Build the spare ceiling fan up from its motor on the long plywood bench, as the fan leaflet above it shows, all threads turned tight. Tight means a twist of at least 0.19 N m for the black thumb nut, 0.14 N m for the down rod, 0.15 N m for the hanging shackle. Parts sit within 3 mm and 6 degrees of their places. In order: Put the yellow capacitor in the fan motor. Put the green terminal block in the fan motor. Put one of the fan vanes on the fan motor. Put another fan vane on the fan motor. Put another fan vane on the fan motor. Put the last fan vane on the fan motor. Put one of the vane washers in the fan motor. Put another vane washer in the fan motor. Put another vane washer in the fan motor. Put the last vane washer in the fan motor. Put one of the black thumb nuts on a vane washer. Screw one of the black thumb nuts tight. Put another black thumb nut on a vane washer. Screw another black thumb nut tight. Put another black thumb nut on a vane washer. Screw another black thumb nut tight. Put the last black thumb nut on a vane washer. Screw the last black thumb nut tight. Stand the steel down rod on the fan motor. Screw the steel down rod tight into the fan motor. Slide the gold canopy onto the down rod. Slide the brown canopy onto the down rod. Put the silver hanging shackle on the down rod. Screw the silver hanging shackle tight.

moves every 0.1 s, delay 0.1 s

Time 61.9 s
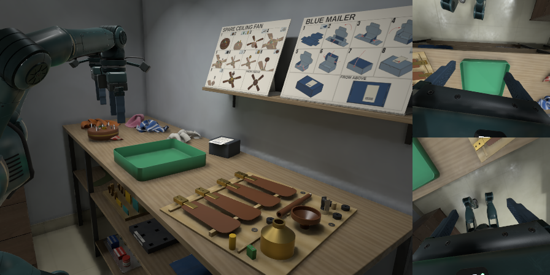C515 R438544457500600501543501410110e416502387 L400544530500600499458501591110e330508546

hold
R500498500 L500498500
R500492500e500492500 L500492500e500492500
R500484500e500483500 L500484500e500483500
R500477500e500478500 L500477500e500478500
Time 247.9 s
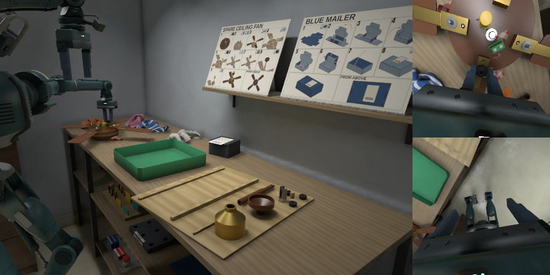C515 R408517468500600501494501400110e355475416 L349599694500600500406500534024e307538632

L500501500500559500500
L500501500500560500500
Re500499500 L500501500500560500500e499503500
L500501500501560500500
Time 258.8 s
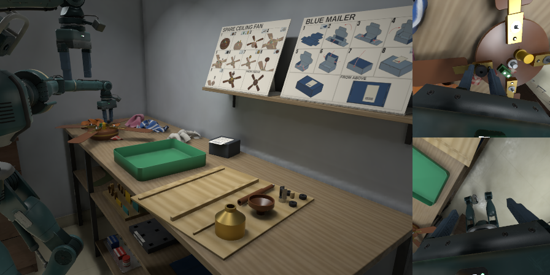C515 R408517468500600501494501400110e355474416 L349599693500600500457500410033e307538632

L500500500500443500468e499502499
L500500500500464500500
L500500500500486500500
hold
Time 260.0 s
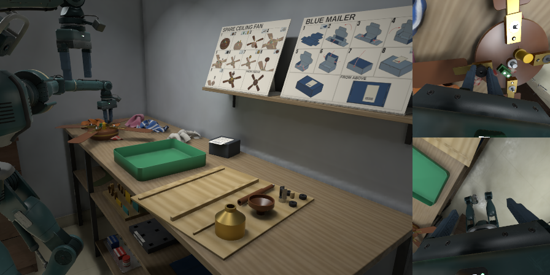C515 R408517468500600501494501400110e355474416 L349599693500600500428500430025e307537632

L500500501501562500500
L500500501501562500500
L500500501501561500500
L500500501501561500500
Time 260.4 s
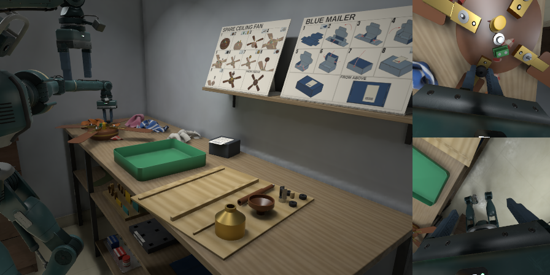C515 R408517468500600501494501400110e355474416 L349599693500600500400500502025e307538632

L500500501500561500500
L500500501500562500500
L500500501501562499500e499503500
L500500501501561499500
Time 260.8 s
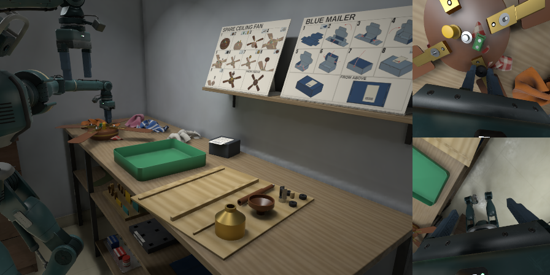C515 R408517468500600501494501400110e355474416 L349599693499600500439500579025e307538632

L501500501501561500500
L501500500501561500500
L501500500501561500500
L500500500501562500500
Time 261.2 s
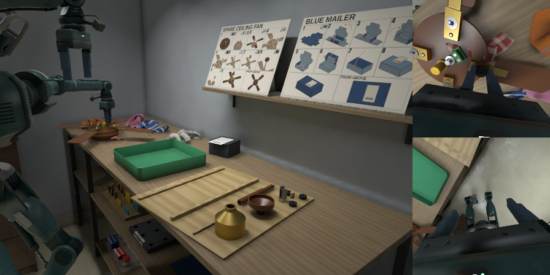C515 R408517468500600501494501400110e355474416 L349599693500600500523500597025e307538632

L500500500501562500500
L500500500501561500500e500504500
L500500500501561500500
L500500500500561499500
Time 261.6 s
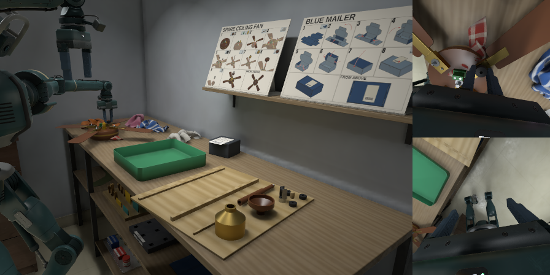C515 R408517468500600501494501400110e355474416 L349599693500600500591500542025e307538632

L500500500500558499500
L500500500500537500500
hold
hold
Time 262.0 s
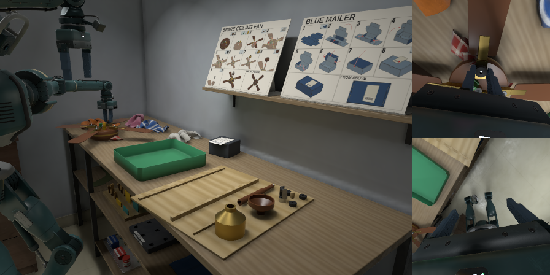C515 R408517468500600501494501400110e355474416 L349599693500600500595500468025e307538632

L500500500500500500500
hold
L500500500500500500510
L500500500500500500508
hold
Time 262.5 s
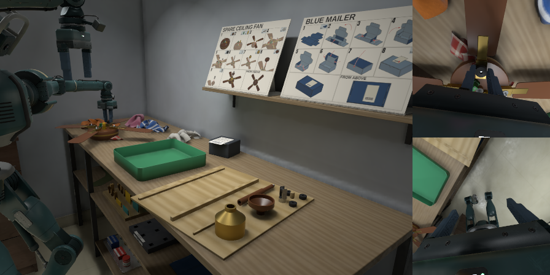C515 R408517468500600501494501400110e355474416 L349599693500600500594500466031e307538632

hold
L500500500500496500500
L500500500500475500500
L500500500500453500500
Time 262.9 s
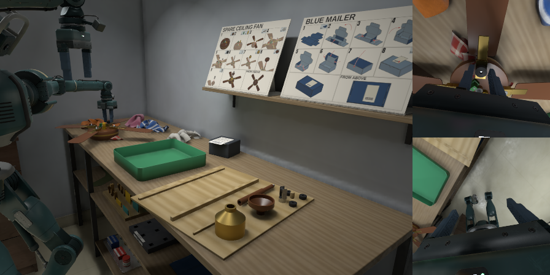C515 R408517468500600501494501400110e355474416 L349599694500600500598500481033e307538632

L500500500500441500500
L500500500500439500500e499503499
L500500500500439500500
L500500500500439500500
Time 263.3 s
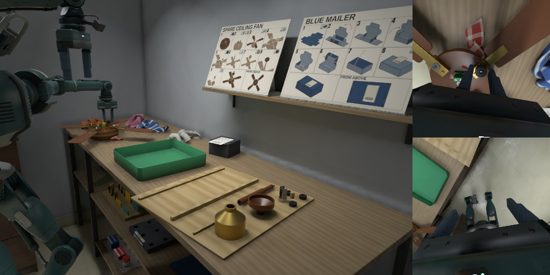C515 R408517468500600501494501400110e355474416 L349599693500600500584500554033e307538632

L500500500500438500500
L500500500499438500500
L500500500499439499500
L500500500500439500500
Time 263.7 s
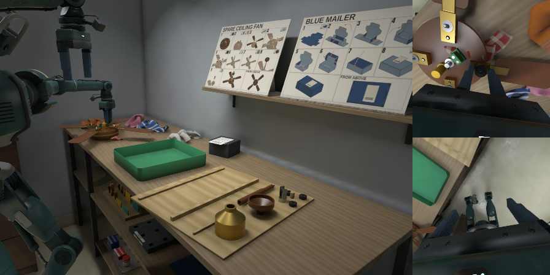C515 R408517468500600501494501400110e355474416 L349599694500600500510500599033e307538632

L500500500500439500500
L500500500500439500500e500503500
L500500500499439500500
L500500499499438500500
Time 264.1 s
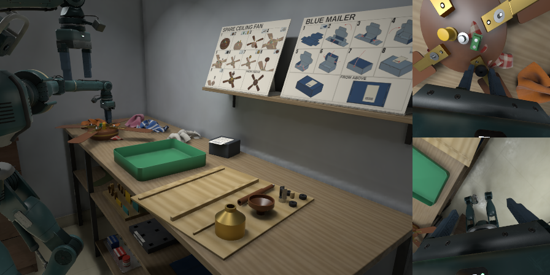C515 R408517468500600501494501400110e355474416 L349599694500600500422500562033e307539632

L500500499500438500500
L500500500500439500500
L500500500500439499500
L500500500500439499500
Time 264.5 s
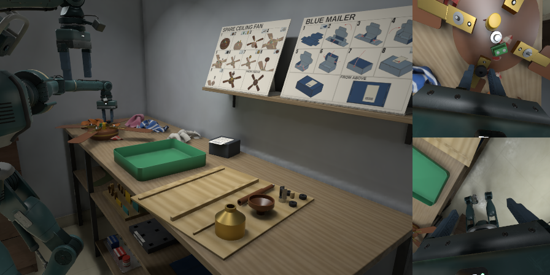C515 R408517468500600501494501400110e355474416 L349599693500600500403500477033e307538632

L500500500499439500500e500501499
L500499500499439500500
L501500500500439500500
L500500500500439500500
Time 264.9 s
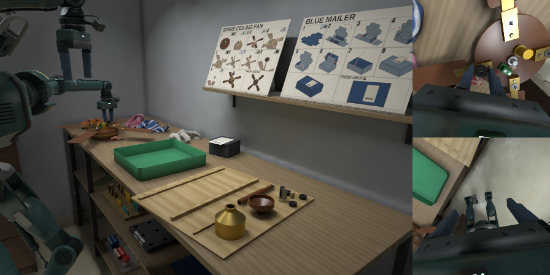C515 R408517468500600501494501400110e355474416 L349599693500600500447500415033e307538632

L500500500500438500500
Re500499500 L500500500500442500468e500503500
L500500500500464500500
L500500500500487500500
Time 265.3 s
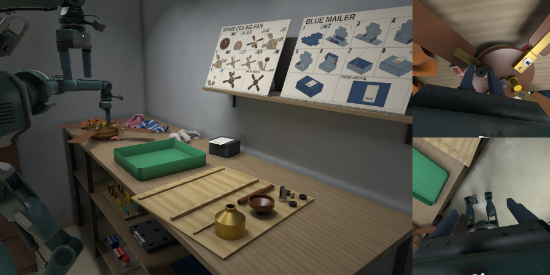C515 R408517468500600501494501400110e355474416 L349599693500600500531500405025e307538632

L500500500500498500500
L500500500500504500500
L500500500500525500500
L500500500500548500500
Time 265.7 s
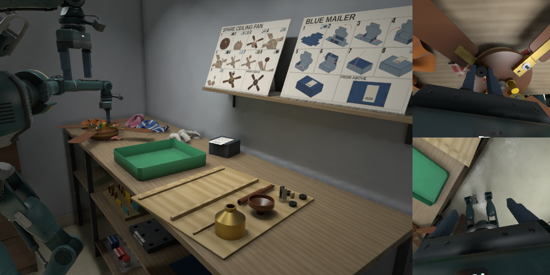C515 R408517468500600501494501400110e355474416 L349599693500600500519500402024e307538632

L500500500500559500500
L499500500500561500500
L500500500500561500500
L500500501501561500500
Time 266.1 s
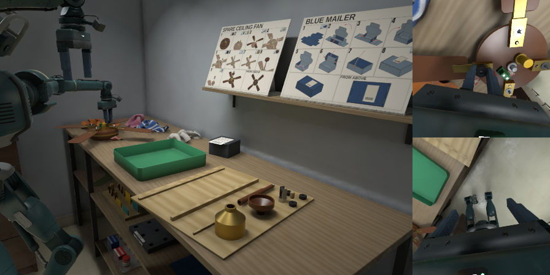C515 R408517468500600501494501400110e355474416 L349599693500600500445500416024e307538632

L500500501501561500500
L500500501501562500500e500502500
L500500501501562500500
L500500501501561500500
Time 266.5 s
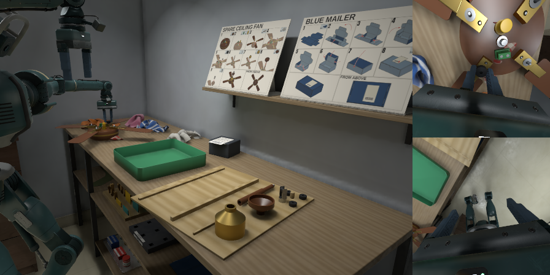C515 R408517468500600501494501400110e355474416 L349599693500600500400500502024e307538632

L500500501501561500500
L500500501501561500500
L500500501500561500500
Re500499500 L500500501500562500500e500504500
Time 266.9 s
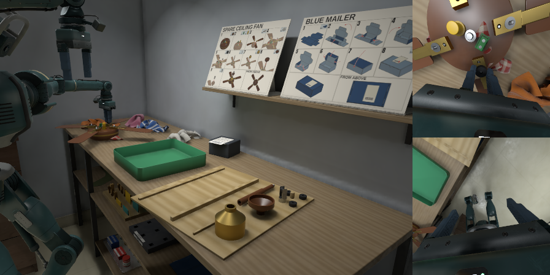C515 R408517468500600501494501400110e355474416 L349599693500600500439500579024e307538632

L500500501501562499500
L501500501501561499500
L501500500501561500500
L501500500501562500500
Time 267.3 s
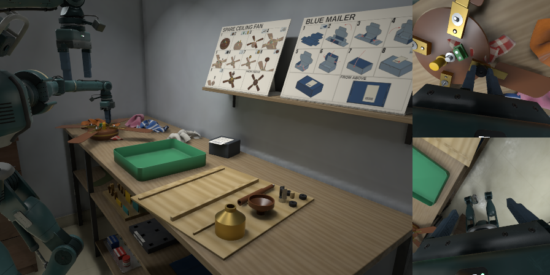C515 R408517468500600501494501400110e355474416 L349599693500600500523500597024e307539632

L500500500501562500500
L500500500501561500500
L500500500501561500500
L500500500501561500500
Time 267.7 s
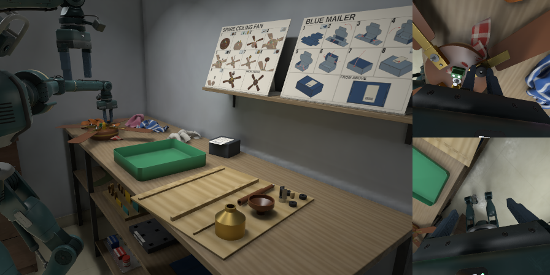C515 R408517468500600501494501400110e355474416 L349599693500600500591500542024e307538632

L500500500500562500500e500503499
L500500500500558500500
L500500500500536500500
L500500500500514500500
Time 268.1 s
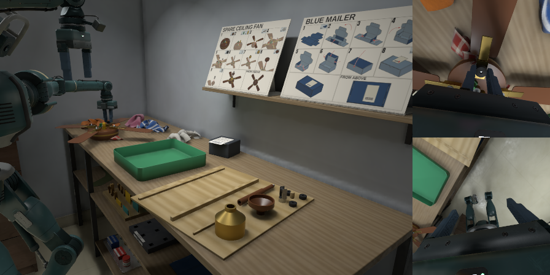C515 R408517468500600501494501400110e355474416 L349599693500600500595500468024e307539632

hold
hold
L500500500500499500510
L500500500500499500508
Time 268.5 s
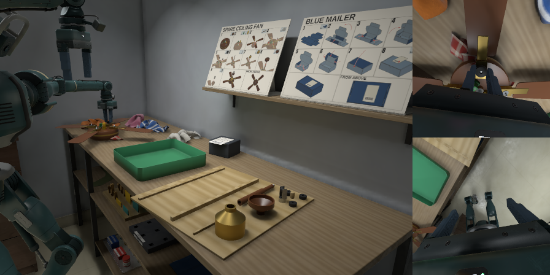C515 R408517468500600501494501400110e355474416 L349599693500600500594500466028e307539632

hold
hold
L500500500500496500500
L500500500500475500500
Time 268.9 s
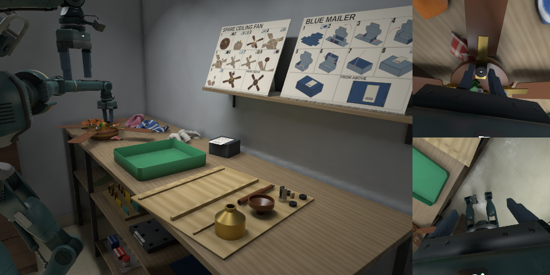C515 R408517468500600501494501400110e355474416 L349600694500600500595500469032e307539632

L500500500500453500500
L500500500500442500500
L500500500500439500500
L500500500500438500500e499502499
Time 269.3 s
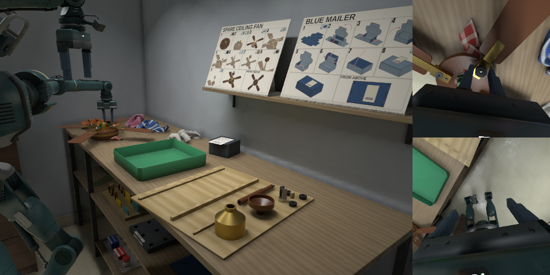C515 R408517468500600501494501400110e355474416 L349600694500600500594500533032e307538632

L500500500500439500500
L500500500499439500500
L500500500499439499500
L500500500500439500500
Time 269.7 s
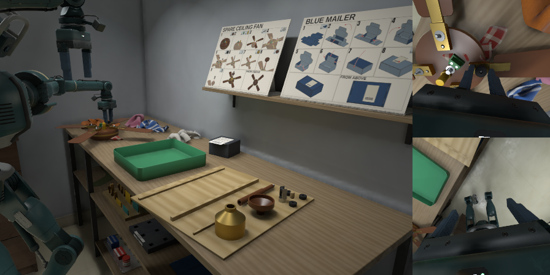C515 R408517468500600501494501400110e355474416 L349600694500600500522500598032e307538632

L499500500500438500500
L500500500500438500500e500502499
L500500500499439500500
L501500500499439500500
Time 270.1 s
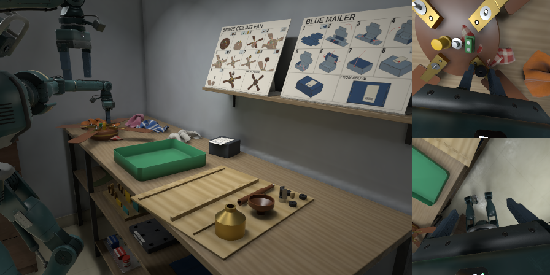C515 R408517468500600501494501400110e355474416 L349599694500600500446500584032e307538632

L500500500500439500500
L500500500500439500500
L499500500500439500500
L500500500500438500500e500502499
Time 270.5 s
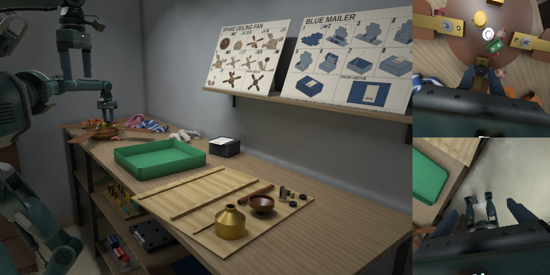C515 R408517468500600501494501400110e355474416 L349599694500600500401500511032e307538632

L500500500500438499500
L500500500499439499500
L500500500499439500500
L501500499500439500500
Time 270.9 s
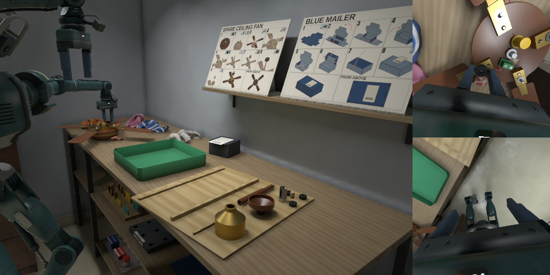C515 R408517468500600501494501400110e355475416 L349599694500600500438500421032e307538632

L500500500500439500500
Re500499500 L499500500500439500500e500502500
L500500500500443500468
L501500500500463500500
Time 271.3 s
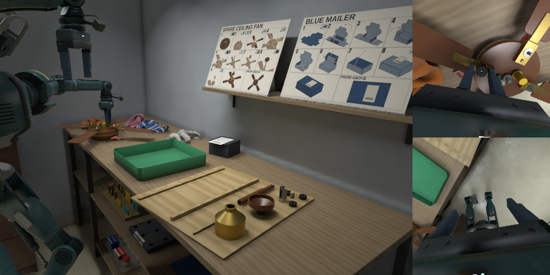C515 R408517468500600501494501400110e355474416 L349600693500600500521500402030e307538632

L500500500
hold
L500500500500504500500
L500500500500524500500
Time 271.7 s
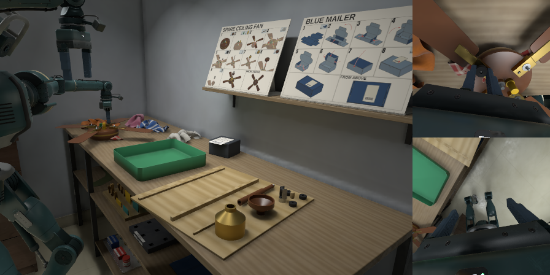C515 R408517468500600501494501400110e355474416 L349600693500600500531500405023e307538632

L500500500500545500500
L500500500500556500500
L500500500500558500500
L500500500500558500500
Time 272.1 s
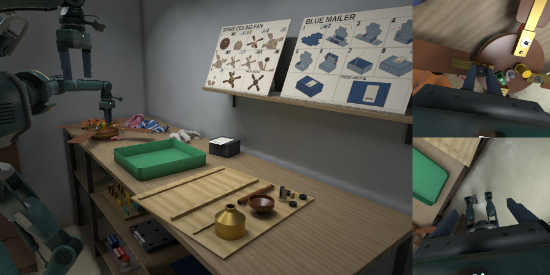C515 R408517468500600501494501400110e355474416 L349600693500600500459500409023e307538632

L500500500500558500500
Re500499500 L500500500500558500500e499504500
L500500500501558500500
L500500500501558500500
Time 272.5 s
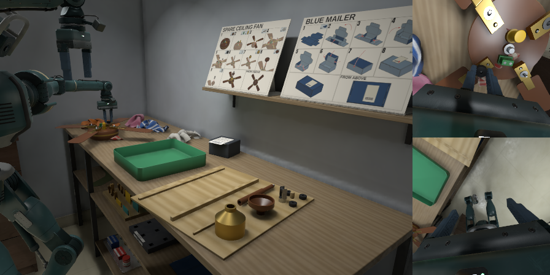C515 R408517468500600501494501400110e355474416 L349600693500600500408500461023e307538632

L500500500500559500500
L500500500500559500500
L500500500500558500500
L500500500500558500500
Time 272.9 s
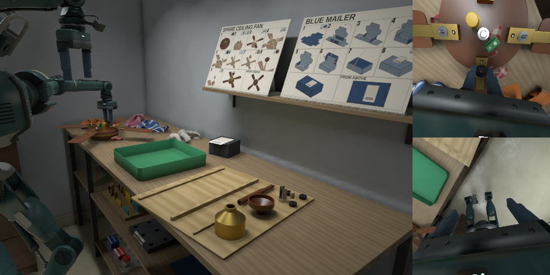C515 R408517468500600501494501400110e355474416 L349600693500600500415500553023e307538632

L500500500500558500500
L500500500500558500500
L500500500500558500500e500503499
L500500500501558500500
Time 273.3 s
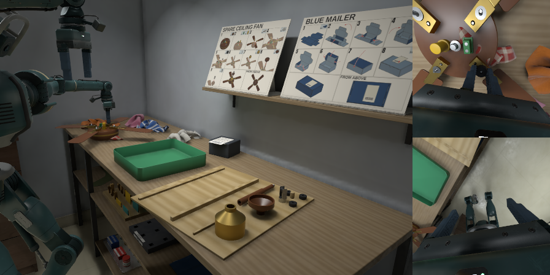C515 R408517468500600501494501400110e355474416 L349600693500600500473500596023e307538632

L500500500501559500500
L500500500500559500500
L500500500500558500500
L500500500501558500500
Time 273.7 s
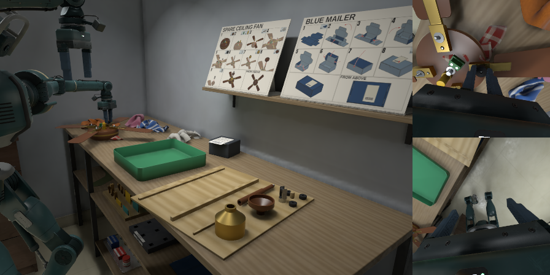C515 R408517468500600501494501400110e355474416 L349600693500600500564500577023e307538632

L500500500501554500500
L500500500500535500500
L500500500500514499500
hold
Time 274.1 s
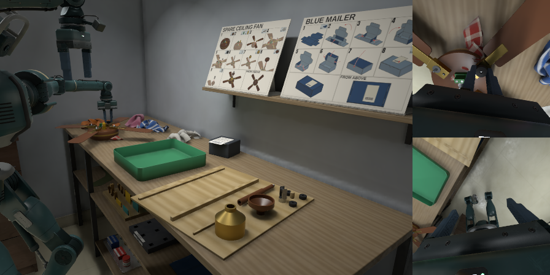C515 R408517468500600501494501400110e355474416 L349600693500600500593500536023e307538632

hold
L500500500500514500500
L500500500500527500500e501505500
L500500500500532500500
